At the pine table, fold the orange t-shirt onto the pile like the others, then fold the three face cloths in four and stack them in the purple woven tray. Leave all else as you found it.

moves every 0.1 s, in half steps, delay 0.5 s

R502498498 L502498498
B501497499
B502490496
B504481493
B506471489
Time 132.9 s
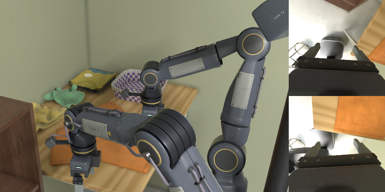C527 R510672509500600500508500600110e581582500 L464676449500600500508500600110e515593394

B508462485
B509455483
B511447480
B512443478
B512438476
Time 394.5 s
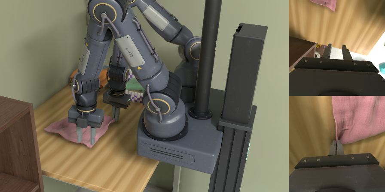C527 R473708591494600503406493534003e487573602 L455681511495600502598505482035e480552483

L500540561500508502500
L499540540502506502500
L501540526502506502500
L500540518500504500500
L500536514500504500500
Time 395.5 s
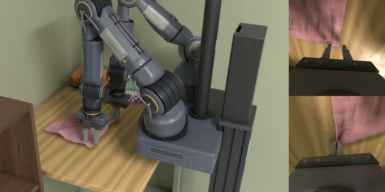C527 R473708591494600502406493534003e487573602 L453704542492600503594508468035e463567529

hold
hold
L502502500
L502506500
L502506500
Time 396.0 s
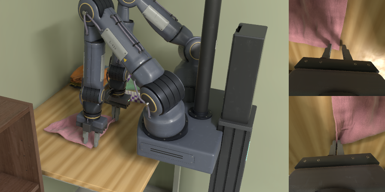C527 R473708591494600502406493534003e487573602 L453708543492600503594508467035e464571538

hold
L502500500
L502500500
L502502500
L502502500
hold
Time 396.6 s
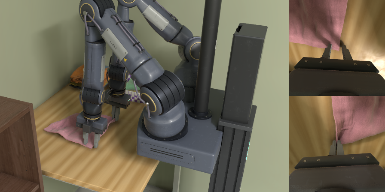C527 R473708591494600502406493534003e487573602 L453709543492600503594508467035e464572540

hold
L502502500
L501502504
L501502506
L502504504
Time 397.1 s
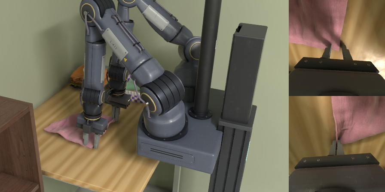C527 R473708591494600502406493534003e487573602 L453709543492600503594508467035e465573541

hold
hold
L502502502500500500495
L500502502
L496502502500500500489
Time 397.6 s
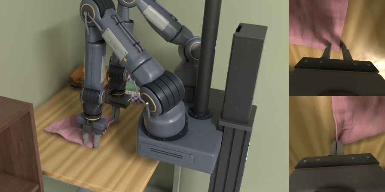C527 R473708591494600502406493534003e487573602 L453710544492600503594509467035e465573541

L495502505
L496502502500500500494
L496502502
L496502501502500500494
L496502501
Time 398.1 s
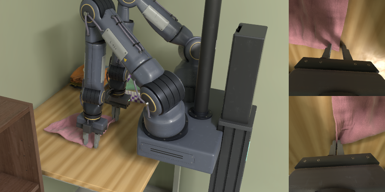C527 R473708591494600502406493534003e486573602 L453710544492600503594508467035e464573541

L496504501500500500493
L492504503498500500493
L494502501
hold
L500504500
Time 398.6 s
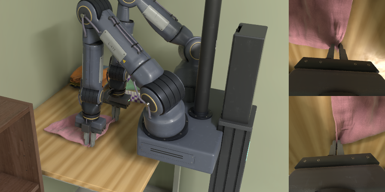C527 R473708591494600502406493534003e487573602 L451710545492600503594509467014e462573538

hold
hold
hold
L500502500
hold
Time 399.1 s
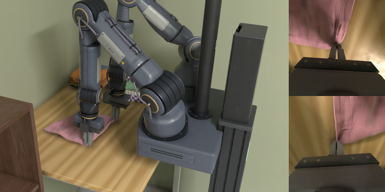C527 R473708591494600502406493534003e486573602 L450709546492600503594508467006e460573534

hold
L502502500500500500495
hold
hold
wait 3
R498496500 L502498498
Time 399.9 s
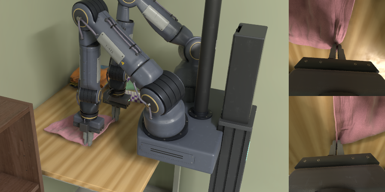C527 R473708591494600502406493534003e487573602 L450709546492600503594508467006e460573534

R494492503500500502500 L502492500500502502500
R491486505 L500482500
R487478508502500502500 L500474502
R477470513502500504500 L495466505
R470460518 L485458510
R463448523 L474446517
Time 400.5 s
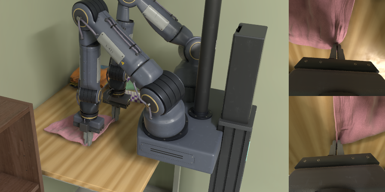C527 R473708591494600502406493534003e487573603 L450709546492600503594508467003e460573534

R453438528 L465436525
R448430531 L457428528502500502500
R448428531 L453428528
R450430531500498502500 L453430528
R450434531 L455434528
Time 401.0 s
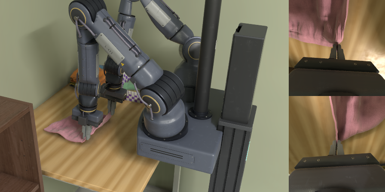C527 R467701594491600504406491534003e491569612 L447701547491600503594509466003e459568523

R453436530500500502500 L457436528500500502500
R455438530 L457436530
R453436530502500504500 L455436530501500504500
R453434530 L453436530
R453434530 L454434532
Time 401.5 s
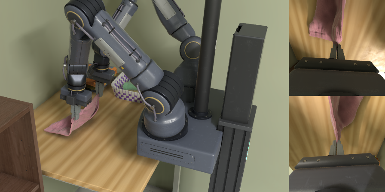C527 R453682602491600503406490533003e502565628 L436683554491599504594510466003e460564507

R457440530500500502500 L456438532502500502500
R463448527501500504500 L461448527502500504500
R467452522 L467454522
R480468515 L480468515
R487478510502498502500 L485478510
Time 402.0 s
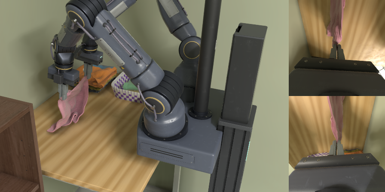C527 R440665610489599504407488534003e507563632 L423665562489599504593512466003e462562505

R495488505 L493488505500500502500
L500496500
R502500498
R502500498
hold
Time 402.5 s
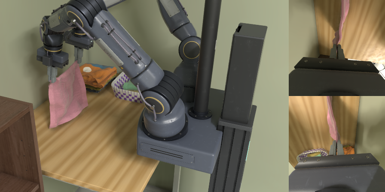C527 R430652617488599504407487534003e508563633 L413652569488599505593513466003e461563507

hold
L502498498
hold
R502498498
hold
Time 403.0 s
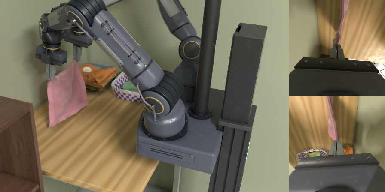C527 R429650618487599505407486533003e508563632 L412651570487599505593514466003e461563507

hold
hold
hold
hold
hold
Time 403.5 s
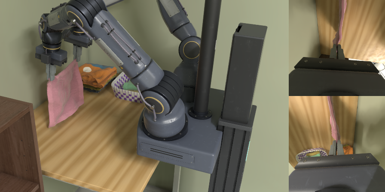C527 R429650618487599505407486533003e508563632 L412651570487599505593514466003e461563507

hold
hold
hold
hold
hold
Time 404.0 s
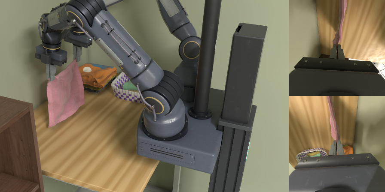C527 R429650618487599505407486533003e507563632 L412651570487599505593514466003e461563507

hold
hold
hold
hold
hold
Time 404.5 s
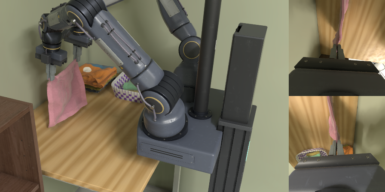C527 R429650618487599505407486533003e507563632 L412651570487599505593514466003e461563507

hold
hold
hold
hold
hold
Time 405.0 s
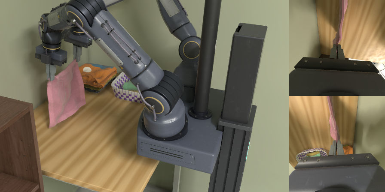C527 R429650618487599505407486533003e507563632 L412651570487599505593514466003e461563507

hold
hold
hold
hold
hold
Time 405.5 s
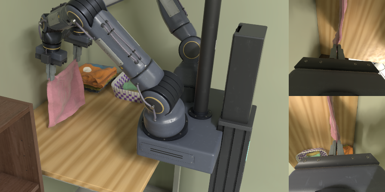C527 R429650618487599505407486533003e507563632 L412651570487599505593514466003e461563507

hold
hold
hold
hold
hold
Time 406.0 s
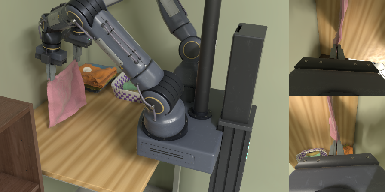C527 R429650618487599505407486533003e507563632 L412651570487599505593514466003e461563507

hold
hold
R508500497 L508500497
R516504496 L515504494
R525508493 L523506491
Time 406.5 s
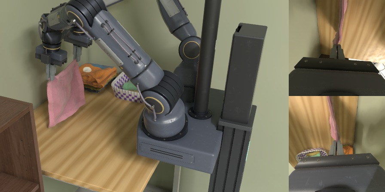C527 R429650618487599505407486533003e507563632 L412651570487599505593514466003e461563507

R531510490 L531508490
R535512487 L537512487500498500500
R537514487 L537514487
R537516487 L537516487
R537520487498500500500 L537518487
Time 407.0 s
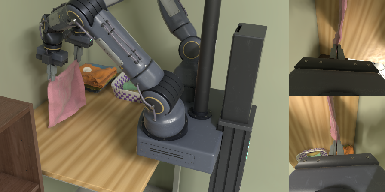C527 R430651617487599505407486533003e508563632 L413651569487599505593514466003e462562507

R538522485 L537522487
R538526485 L538528485
R540534485 L542534484
R544540484 L544540484500500498500
R546548484 L544548484
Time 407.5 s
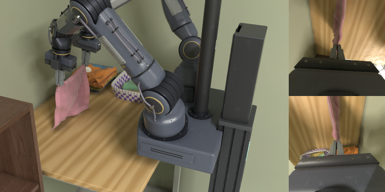C527 R439655614487599505407486533003e513560632 L422655566487599505593514467003e465559504

R546554482500500498500 L546554482
R546556482 L548556482498500498500
R546560482500500498500 L548560482
R546562484500500498500e469516494 L546562484500500498500
R548564484500500498500 L546564484500500498500
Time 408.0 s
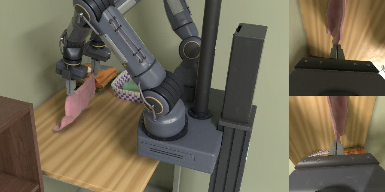C527 R450664610487599504407486533003e515558632 L433664563487599505593514467003e467558504

R550568481500500498500 L550568481499500496500
R546566482500500498500 L546566482
R544562482499498496500 L544564482500500498500
R539554487498498496500 L538554485498500496500e498524563
R531544490 L533542488e499524553
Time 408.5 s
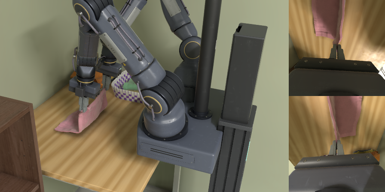C527 R462680606489599504407488534003e510560630 L445680558489599504594512467003e465560510

R525536491500500498500 L527534490499500496500e507520552
R525530491499500496500 L525530491499500496500e510518549
R523526491499500496500 L521528491e510520545
R517520494499500496500 L517520494498500498500e509516537
R512512496e488512498 L512512496e507510525
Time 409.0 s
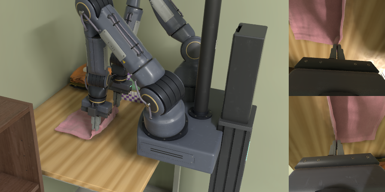C527 R473697602491600503406491533003e497566620 L456697554491600503594509467003e464565527

R508506497 L506506497e502506512
Le498504500
hold
L502500500
R500498500 L502498500e493502493
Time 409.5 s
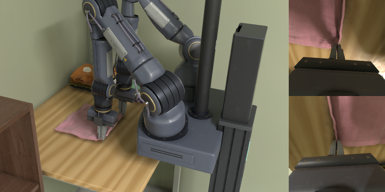C527 R480706600495600502406495534003e490570609 L463706552494600502594506467003e467570541

R498492500 L500492502500500498500e478498469
R494484503e512490515 L494484503e467496444
R490480503 L490478501
R490476503 L488474504502500498500
R487474506 L485474506
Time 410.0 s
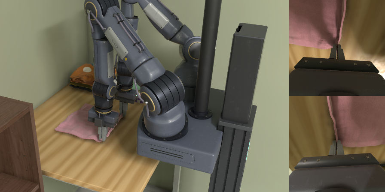C527 R481707599495600502406495534003e489571609 L463707551495600502594506467003e468571542

R483472508 L481474509
R479472511498498498500 L475472511
R475472511 L471472512498500498500
R469474512 L467474512
R465476513 L464476515
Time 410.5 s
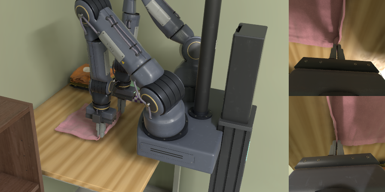C527 R478703600495600502406495534003e493568615 L461703552496600502594504467003e462569530

R462480517500500498500 L460480517
R460484517 L456484518
R458488518 L454488518500500498500
R456492518 L452492520
R456498518 L452498520
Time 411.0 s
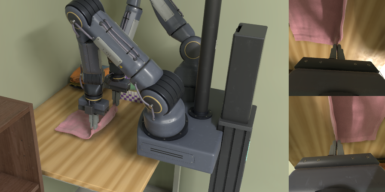C527 R473696603496600501406496533003e500567628 L455696555497600501594503466003e458568517

R456504520500500498500 L452504520
R458508518 L454508520500500500500
R458512518 L456512518
R462516517 L460516515
R466520515500500500500 L462520515500500500500
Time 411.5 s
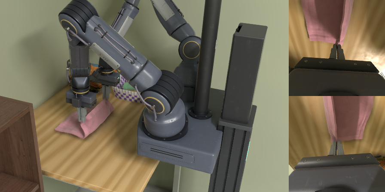C527 R460691608497600501406497533003e501570634 L441691561498600501594502466003e454571513

R469522512 L466522515500500498500
R473524512 L470524514
R477526511500500498500 L475526511
R481526509 L479526509500500500500
R485524506 L483524506
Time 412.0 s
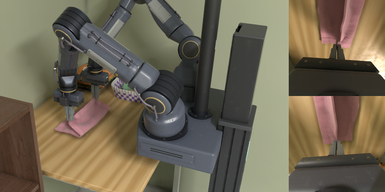C527 R448694613498600500406498534003e496577637 L428694566499600501594502466003e448579515

R489520506 L486520504
R490520503 L490520503500500500500
R494516503 L492516503
R498510500 L498510500
R500502500 L500502500500500500500
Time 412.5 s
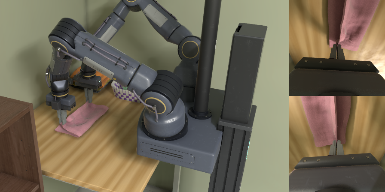C527 R440702616499600500406499534003e490586638 L419702570500600500594500466003e444588518

hold
hold
R502498500500498498510 L502498500500500500510
R502496500500498498519 L502496500500500500519
L500496500
